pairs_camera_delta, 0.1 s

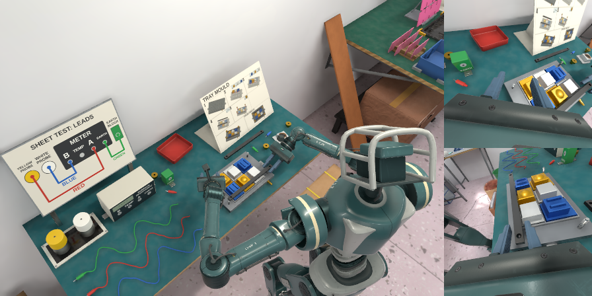R 212 92 1624, -66 75 -2, -68 -58 44, 29. L -52 116 1489, -10 -27 96, 99 -6 9, 53. Base. Camera 1362, 4 -64 -77

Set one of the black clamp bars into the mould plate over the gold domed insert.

R: position x=+0 y=+0 z=+0 grip=-29 | L: position x=+0 y=+0 z=+0
